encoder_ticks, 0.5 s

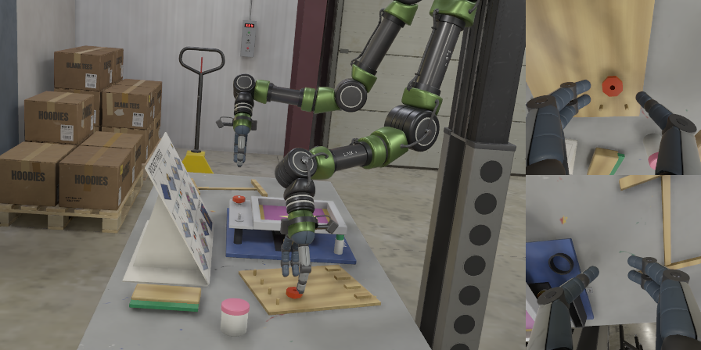R joints 8 16 79 40 -99 87, 560 -220 142, 0 -1 -100, 0 -100 1, 40, tips 0 -29 145, 12 28 147, -12 28 146. L joints 29 9 74 -40 -72 -100, 445 497 55, -1 0 -100, -17 99 0, 64, tips 0 41 146, 12 -39 146, -12 -40 147. Torso joints 835. Base. Camera 627 1722 587, -7 -97 -24, -100 5 8
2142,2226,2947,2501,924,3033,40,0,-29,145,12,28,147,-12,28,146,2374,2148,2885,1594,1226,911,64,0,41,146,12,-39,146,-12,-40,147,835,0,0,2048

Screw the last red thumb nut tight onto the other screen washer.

2142,2227,2947,2501,924,3033,40,0,-30,145,12,28,147,-12,28,146,2377,2158,2823,1585,1272,948,46,0,33,146,12,-31,147,-12,-30,147,835,0,0,2048
